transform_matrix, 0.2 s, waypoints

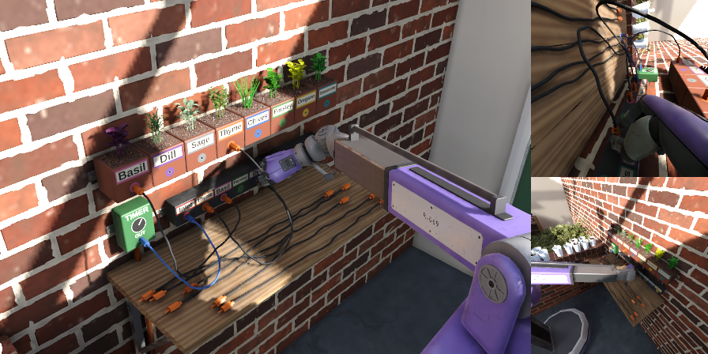R 810 -218 90, 73 -6 -68, 8 100 0, 0, tips 15 41 121, 16 63 122, 7 33 70, -7 29 64, -17 31 56. Base. Camera -41 696 878, 58 -62 -53, -73 -68 0
matrix: -0.677 0.082 0.732 0.810 0.055 0.997 -0.060 -0.218 -0.734 0.000 -0.679 0.090; gripper: 0.000; thumb: 0.015 0.041 0.121; index: 0.016 0.063 0.122; middle: 0.007 0.033 0.070; ring: -0.007 0.029 0.064; little: -0.017 0.031 0.056
base: 0.000 0.000 0.000

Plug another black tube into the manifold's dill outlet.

matrix: -0.675 0.089 0.733 0.813 0.060 0.996 -0.065 -0.218 -0.736 0.000 -0.677 0.091; gripper: 0.001; thumb: 0.019 0.071 0.104; index: 0.022 0.032 0.110; ring: -0.008 0.028 0.063; little: -0.016 0.030 0.057
